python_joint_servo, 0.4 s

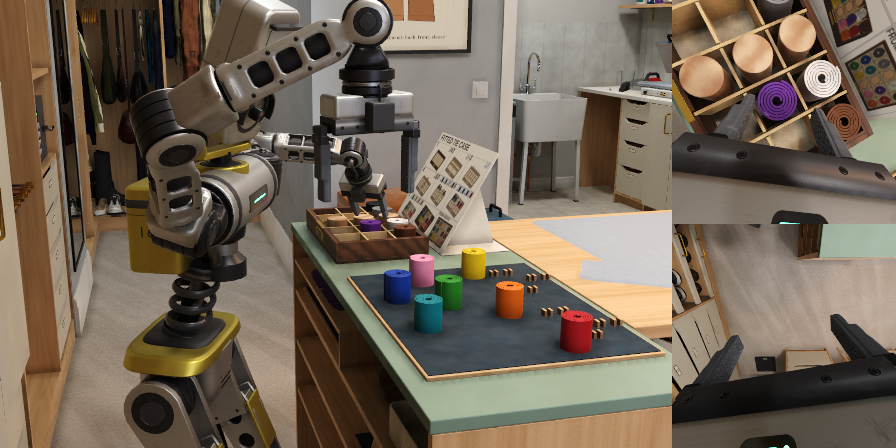R joints 163 50 -140 72 -56 115 -116, 378 -413 391, 0 0 -100, 81 59 0, 110. L joints 82 121 -85 116 -119 76 76, 229 640 107, 14 53 -84, 97 -26 0, 70. Torso joints 426. Base. Camera 532 -1431 602, -18 95 -24, 98 19 -1
right.servo_j([2.844, 0.876, -2.439, 1.261, -0.975, 2.009, -2.020])
right.gripper.move(0.110)
left.servo_j([1.423, 2.114, -1.486, 2.030, -2.077, 1.322, 1.318])
left.gripper.move(0.070)
torso.move(0.426)
base.move(0.000, 0.000, 0.000)

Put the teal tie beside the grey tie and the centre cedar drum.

right.servo_j([2.843, 0.870, -2.437, 1.250, -0.973, 2.014, -2.025])
left.servo_j([1.418, 2.025, -1.392, 2.253, -1.987, 1.466, 1.392])
torso.move(0.423)
